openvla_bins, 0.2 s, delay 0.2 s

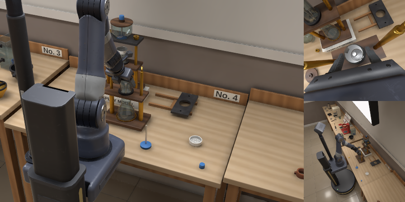R -119 -83 1819, 22 42 88, 90 26 -35, 68. Base. Camera 1878, 4 -84 -55

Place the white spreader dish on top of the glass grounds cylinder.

142 127 104 127 141 137 159 128 128 128
